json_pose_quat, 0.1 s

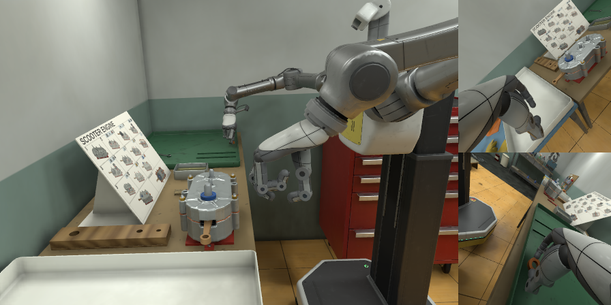R 536 -506 802, 0 0 -100, 17 98 0, 12, tips 16 31 122, 18 71 123, 7 47 70, -11 45 62. L 449 598 1003, 0 0 -100, -97 25 0, 9, tips 17 -32 122, 18 -69 123, 7 -47 80, -10 -44 71. Base. Camera 526 1091 1243, 2 -96 -30, -100 -1 -4
{"right": {"position": [0.536, -0.506, 0.802], "rotation": [0.002, 0.087, 0.996, -0.002], "gripper": 0.012, "thumb": [0.016, 0.031, 0.122], "index": [0.018, 0.071, 0.123], "middle": [0.007, 0.047, 0.070], "ring": [-0.011, 0.045, 0.062]}, "left": {"position": [0.449, 0.598, 1.003], "rotation": [0.001, 0.613, -0.790, 0.000], "gripper": 0.009, "thumb": [0.017, -0.032, 0.122], "index": [0.018, -0.069, 0.123], "middle": [0.007, -0.047, 0.080], "ring": [-0.010, -0.044, 0.071]}, "base": [0.000, 0.000, 0.000]}

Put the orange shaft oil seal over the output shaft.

{"right": {"position": [0.539, -0.469, 0.826], "gripper": 0.000, "thumb": [0.016, 0.037, 0.120], "index": [0.019, 0.065, 0.121], "middle": [0.007, 0.048, 0.068], "ring": [-0.011, 0.045, 0.061]}, "left": {"middle": [0.006, -0.047, 0.080], "ring": [-0.010, -0.043, 0.070]}}
